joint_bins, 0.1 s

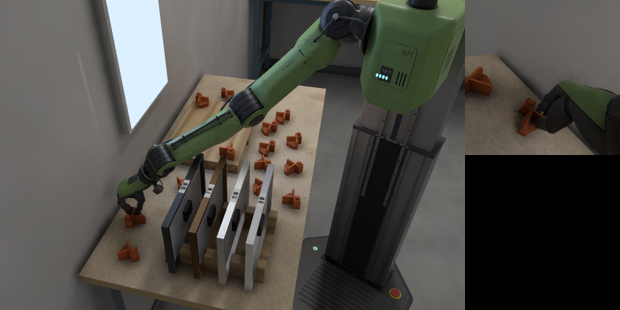R joints 30 30 41 -47 43, 561 -532 32, -1 -2 -100, 61 -79 1, 5, tips 15 36 125, 24 55 126, 6 57 126, -10 40 66. Torso joints 793. Base. Camera 1053 248 972, -60 -48 -64, -62 78 0

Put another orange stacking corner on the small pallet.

127 128 131 126 128 0 129 134 125 128 126 127 128 125 127 128 128 127 128 128 128 128
